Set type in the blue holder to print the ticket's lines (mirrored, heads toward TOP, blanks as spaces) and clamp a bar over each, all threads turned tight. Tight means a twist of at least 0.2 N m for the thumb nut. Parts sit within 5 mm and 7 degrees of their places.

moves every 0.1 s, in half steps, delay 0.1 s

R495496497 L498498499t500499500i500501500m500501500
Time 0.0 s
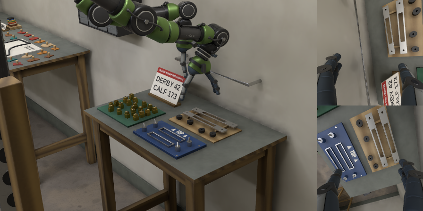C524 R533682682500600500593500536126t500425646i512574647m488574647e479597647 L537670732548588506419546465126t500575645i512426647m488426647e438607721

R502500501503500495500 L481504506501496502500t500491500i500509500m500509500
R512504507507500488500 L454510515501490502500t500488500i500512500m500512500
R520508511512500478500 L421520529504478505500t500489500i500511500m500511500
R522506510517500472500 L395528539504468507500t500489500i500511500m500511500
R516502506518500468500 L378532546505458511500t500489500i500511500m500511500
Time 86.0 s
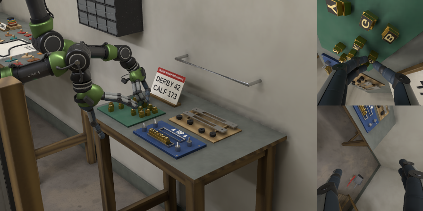C524 R461665595567574506574433507126t500425646i512574647m488574647e351623585 L477713744527586458550525583010t500514645i512487646m488487646e387631706

Lt500497499i500503499m500502499
Lt500496498i500504498m500502499
Lm500502499
Lt500495498i500506498m500503499
L498496501
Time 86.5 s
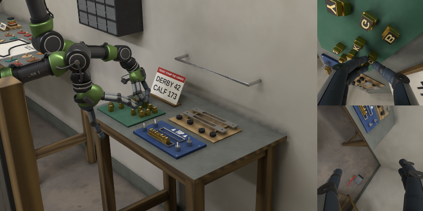C524 R461665595567574506574433507126t500425646i512574647m488574647e351623585 L477714744527587458550525583007t500513645i512487647m488490645e387631706

L498474499
L500448494t500496499
L508428471
L516426441501500502500
L525442407502500501500
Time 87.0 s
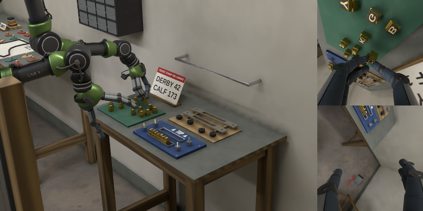C524 R461665596567574506574433507126t500425646i512574647m488574647e351623585 L478705740527587458550524583006t500513645i512487647m488492645e384631703

L531464383503500503500
L535482369503500503500
L538492364503500503500
L539496362
L539498362503500503500
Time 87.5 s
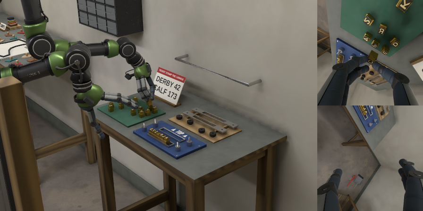C524 R461665595567574506574433507126t500425646i512574647m488574647e351623585 L485701716525588460549524584006t500512645i512487647m488492645e381632700

L537498360503498503500
L537498360503498503500
L539498362503498503500
L539498362501500504500
L539498362501500504500
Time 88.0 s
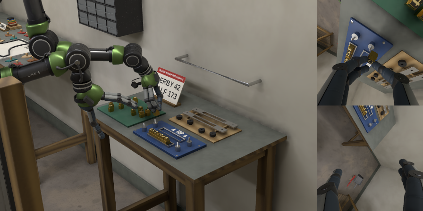C524 R461665595567574506574433507126t500425646i512574647m488574647e351623585 L493701689523590463548523585006t500512645i512487647m488492645e387631698

L537498362501500504500
L537498362503500503500
L537498362503500503500
L537502367503500503500
L533508376
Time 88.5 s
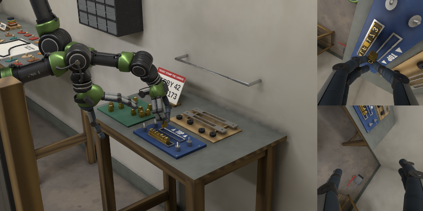C524 R461665595567574506574433507126t500425646i512574647m488574647e351623585 L501701662521591465547522585006t500512645i512487647m488492645e400628691

L522516410
L511520445
L503516474
hold
hold
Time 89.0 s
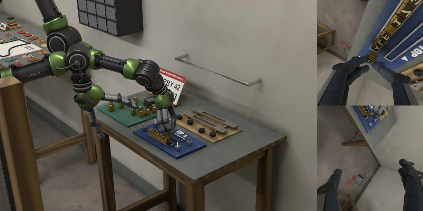C524 R461665595567574506574433507126t500425646i512574647m488574647e351623585 L504704650520592465547522585006t500512645i512487647m488492645e407626686

hold
Li500507497
hold
hold
hold
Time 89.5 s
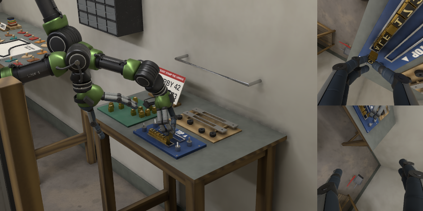C524 R461665595567574506574433507126t500425646i512574647m488574647e351623585 L504704650520592465547522585006t500513645i512487647m488492645e407626686

L499498502
hold
hold
L499498502
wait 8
L498500499502500501500
L499502498505502503500
L499504496
L499508498
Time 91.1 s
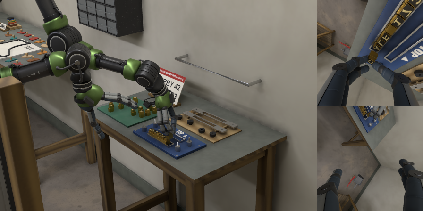C524 R461665595567574506574433507126t500425646i512574647m488574647e351623585 L504705650519592466547522586006t500513645i512487646m488492645e408625686

L498510499
L498512501
L498512501
L496512501
L496512501
